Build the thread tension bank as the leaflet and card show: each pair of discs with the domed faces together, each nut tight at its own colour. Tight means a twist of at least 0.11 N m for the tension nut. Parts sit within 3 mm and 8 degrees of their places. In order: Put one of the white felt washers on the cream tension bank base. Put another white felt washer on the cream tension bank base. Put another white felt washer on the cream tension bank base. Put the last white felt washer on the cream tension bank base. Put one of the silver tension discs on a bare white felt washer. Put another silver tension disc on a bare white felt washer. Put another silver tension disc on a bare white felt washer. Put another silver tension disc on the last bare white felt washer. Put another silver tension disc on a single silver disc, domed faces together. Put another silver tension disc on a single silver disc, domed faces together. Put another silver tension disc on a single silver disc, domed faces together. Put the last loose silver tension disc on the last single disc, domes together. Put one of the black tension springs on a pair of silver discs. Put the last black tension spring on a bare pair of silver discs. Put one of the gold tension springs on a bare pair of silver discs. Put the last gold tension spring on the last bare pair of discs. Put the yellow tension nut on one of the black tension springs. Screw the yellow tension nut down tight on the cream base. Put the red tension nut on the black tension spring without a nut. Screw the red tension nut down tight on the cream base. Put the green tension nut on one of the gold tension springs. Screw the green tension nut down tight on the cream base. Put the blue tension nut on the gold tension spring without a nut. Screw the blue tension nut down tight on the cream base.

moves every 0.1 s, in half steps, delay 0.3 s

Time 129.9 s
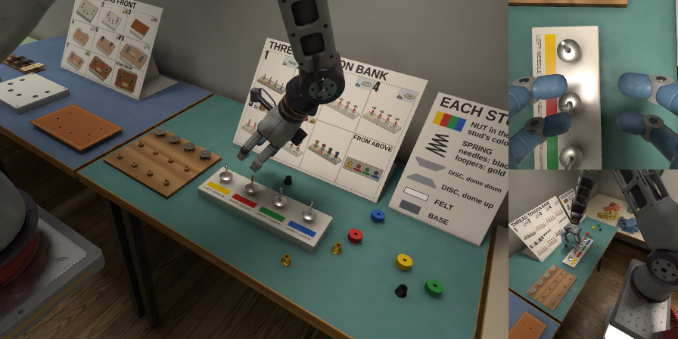C538 R504616413466591523554499584039t518473631i518527631m482528631r482473631e484479370

R430512568486500480500
R434524563486500480500
R441536558486500480500
R457544543486500478500
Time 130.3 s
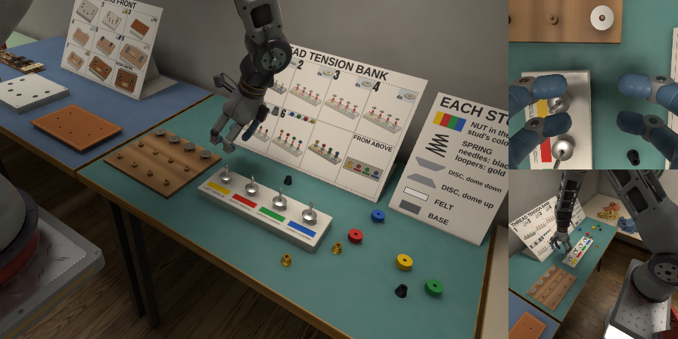C538 R488618430480597513554500584039t518473631i518527631m482528631r482473631e470476383

R473546527486500478500
R486538513488500482500
R495526505492500485500
R500514502
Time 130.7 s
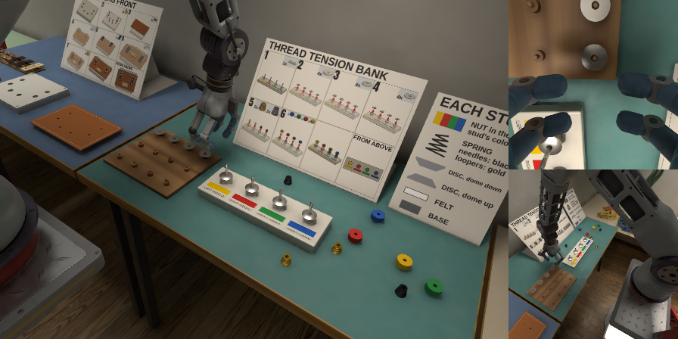C538 R480626437493600504554500584039t518473631i518527631m482528631r482473631e460481395

R500506500
hold
hold
R500508500
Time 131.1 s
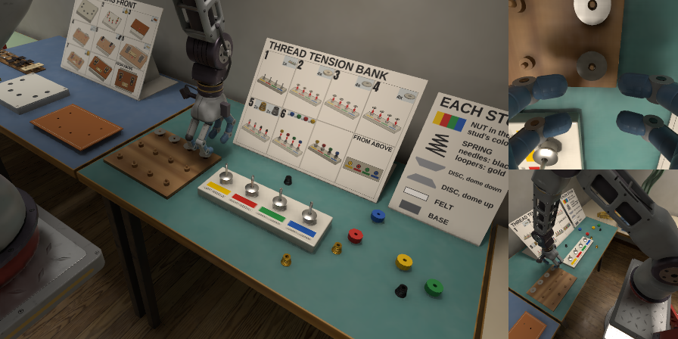C538 R480629438500600501554500584039t518473631i518527631m482528631r482473631e458484398

R498520500498500500500
R498530500
R500534500
R500532500
R500526500
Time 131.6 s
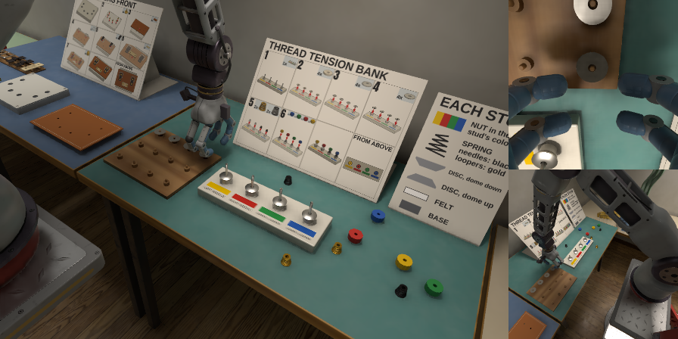C538 R479632438500600500554500584039t518473631i518527631m482528631r482473631e458486400

R500514500
hold
hold
Rt500502500i500498500m500498500r500502500
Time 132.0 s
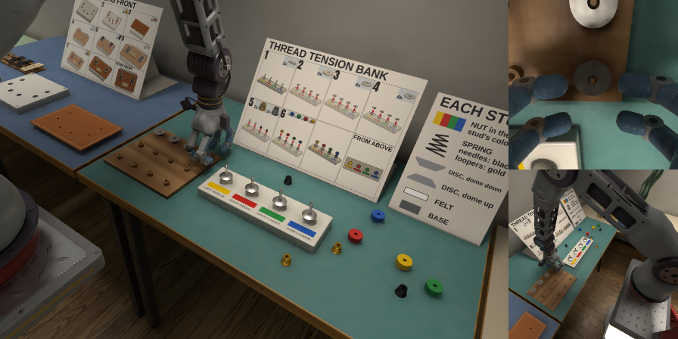C538 R480638438500600500554500584039t518473631i518527631m482528631r482473631e459491402

Rt500505500i500495500m500495500r500505500
Ri500495500m500495500
Rt500504500i500495500m500495500r500505500
Ri500495500m500495500r500505500
Rt500502500i500495500m500495500r500505500
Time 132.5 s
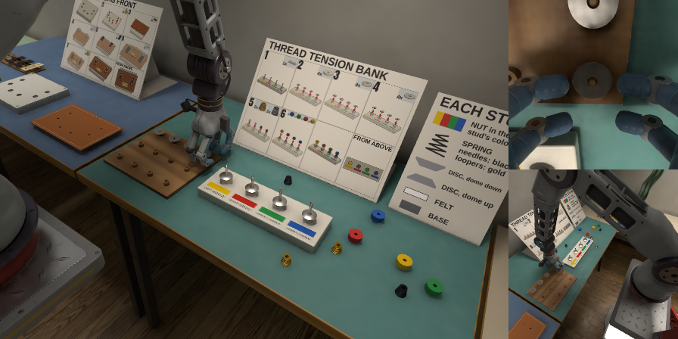C538 R480638438500600500554500584031t518477631i518523631m482524631r482476631e459491402

Rt500498500i500499500m500495500r500505500
Rm500495499r500505500
Rm500495499r500505500
Ri500501500m500495500r500505500
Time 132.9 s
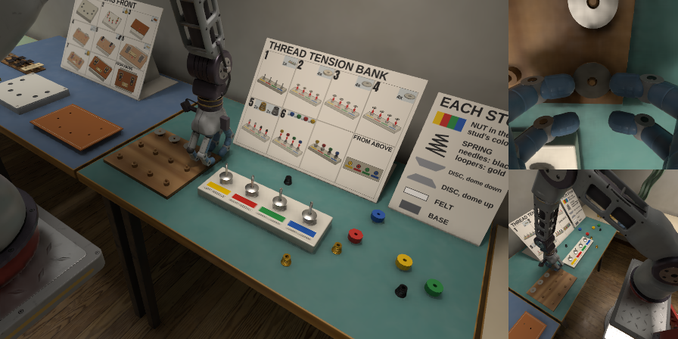C538 R480638438500600500554500584026t518478631i518520631m482519631r482481631e459490402

Rm500495500r500505500
Rm500495501r500505500
Rm500495500r500505500
Rm500495500r500505500
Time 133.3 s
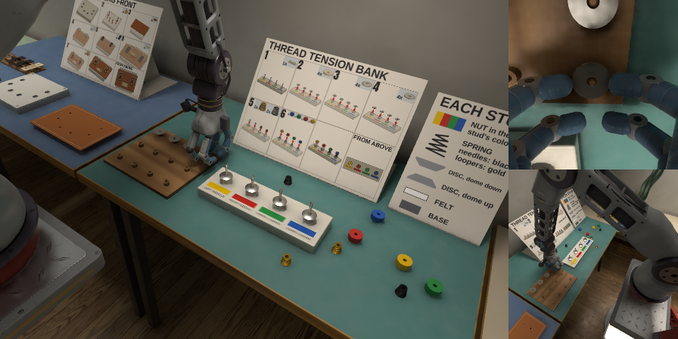C538 R480638438500600500554500584028t518476631i518521631m482513631r482488631e459491402

Rm500495500r500505500
Rt500506499i500497499m500498499r500502499
Rt500508498i500493498m500495497r500504497
Rt500506500i500497500m500497500r500503500
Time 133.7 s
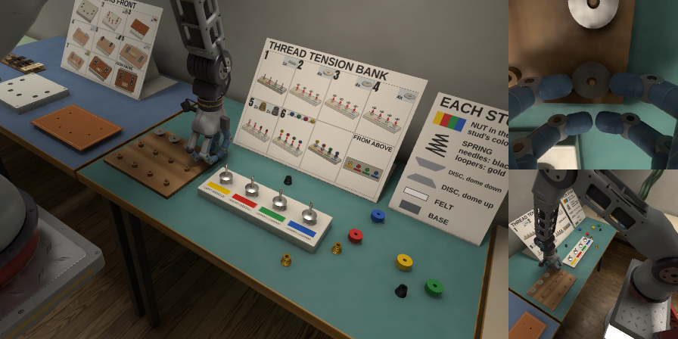C538 R480638438500600500554500584029t518476631i518521631m482507631r482493631e459491402

Rt500504499i500497499m500497499r500503499
Rt500506498i500494497m500494497r500506497
R500496502i500493497
R500486502
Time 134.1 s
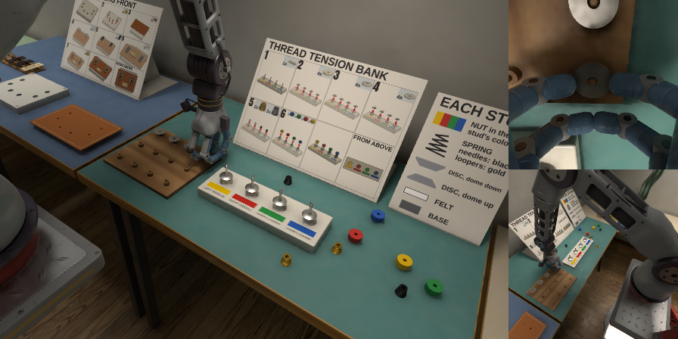C538 R480638438500600500554500584025t518480632i518521631m482506631r482494631e459490402

R500468500t500505497
R502454496
R508438485
R516432470
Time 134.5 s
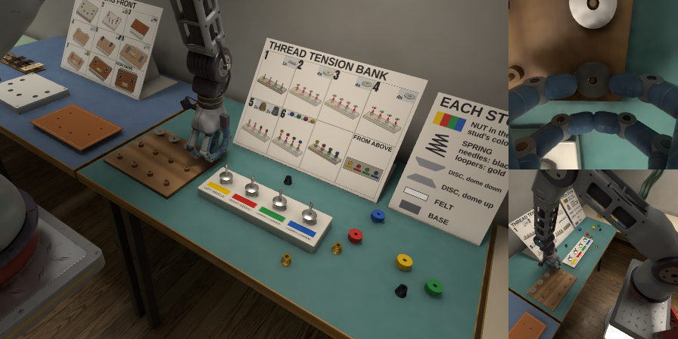C538 R479635438500600500554500584025t518480632i518521631m482506631r482494631e459488401

R526442449
R536460430
R542478418
R542492418500500500500
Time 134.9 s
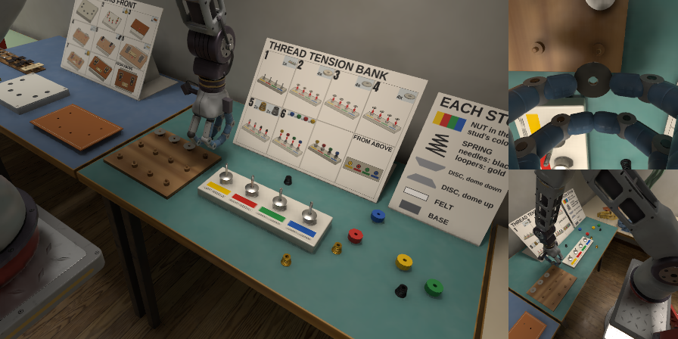C538 R483622432500600500554500584025t518480632i518521631m482506631r482494631e458477392

R537500428
R529500441
R521498458
R513500471
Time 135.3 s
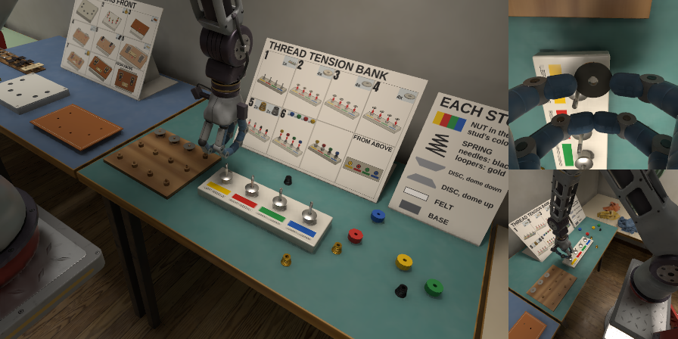C538 R492619413500600500554500584025t518480632i518521631m482506631r482494631e465472383

R508500487
hold
R500500500
hold
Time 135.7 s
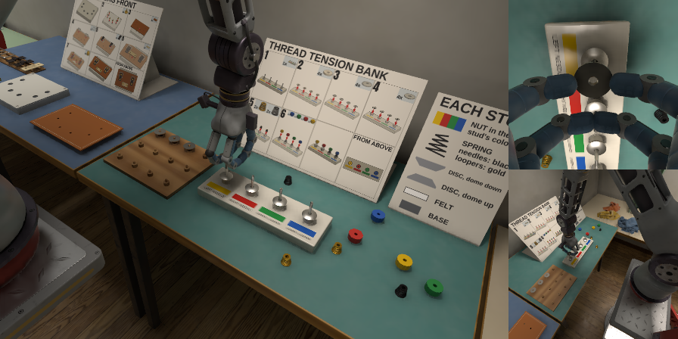C538 R495619409500600500554500584025t518480632i518521631m482506631r482494631e468471379

R500502500
R500506502
R502512504
R502514504
R500514502
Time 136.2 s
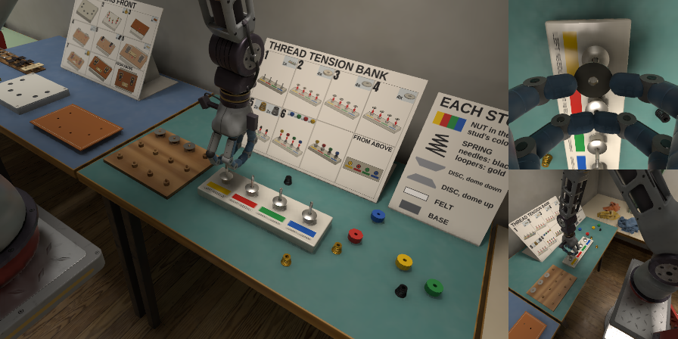C538 R495620409500600500554500584025t518480632i518521631m482506631r482494631e468471379

R500512502
R500512500
R500516500
R500520500
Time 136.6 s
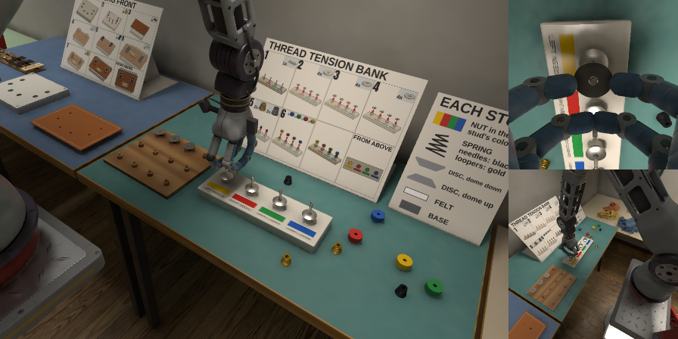C538 R495623409500600500554500584025t518480632i518521631m482506631r482494631e469474381

R500526500
R500530500
R500528500
R500518500t500504498i500495498m500496498r500504498
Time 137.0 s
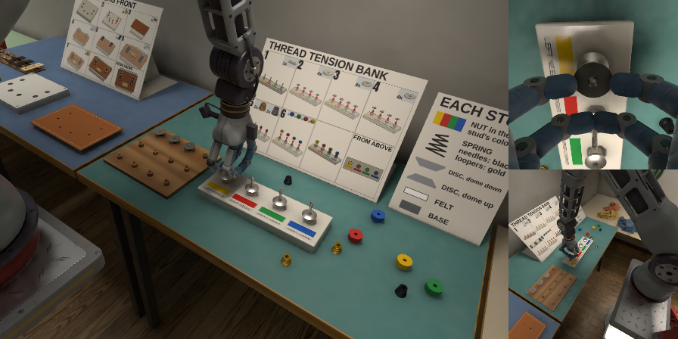C538 R495627409500600500554500584025t518480631i518521631m482506631r482494631e471477383

R500508500t500501499i500498499m500499499r500501499
Rt500499500i500501500m500501500r500499500
hold
Rt500499500i500502500m500501500r500499500
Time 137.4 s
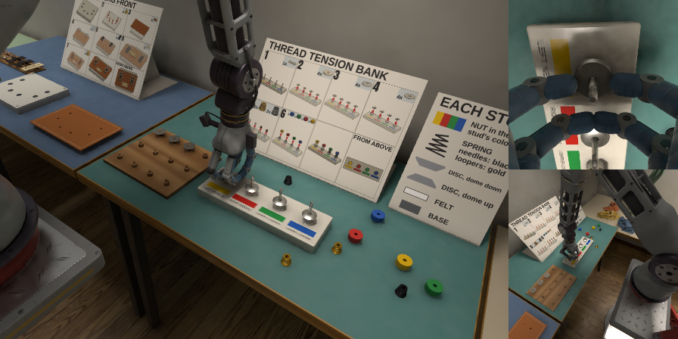C538 R495631409500600500554500584025t518480631i518521631m482507631r482494631e472480385

Rt500498500i500503500m500504500r500496500
Rt500496500i500505500m500510500r500489500
Rt500494499i500508499m500515499r500484499
Rt500492500i500510502m500516500r500484500
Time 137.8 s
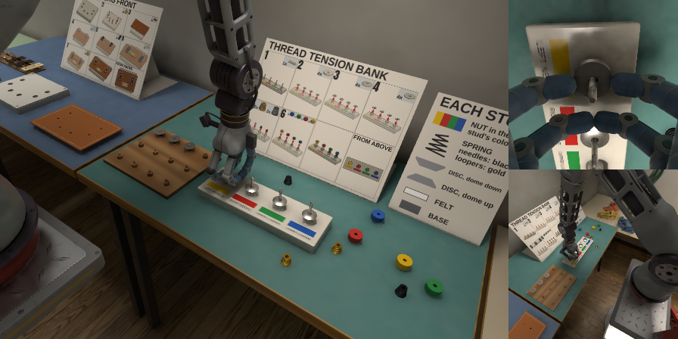C538 R495631409500600500554500584028t518479631i518523631m482508631r482492631e472480385

Rt500495499i500507501r500489500
Rt500498500i500503500
Rt500501500i500499498
Rt500502500
